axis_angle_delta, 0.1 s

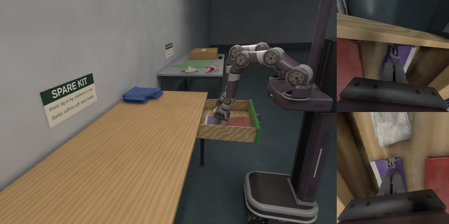R 462 -243 723, 36 -4 -93, -93 0 -36, 9. L 463 -15 725, 32 -16 -93, 95 3 32, 8. Base. Camera 437 1386 1401, 24 -89 -38, -97 -24 -5

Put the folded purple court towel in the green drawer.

right position: -1.4 0.0 -1.3; rotation: -0.23 -0.97 0.00 2.4; gripper: 0.6
left position: -1.4 0.1 -1.3; rotation: -0.63 -0.78 -0.01 2.4; gripper: 0.4
base: 0.0 0.0 0.0
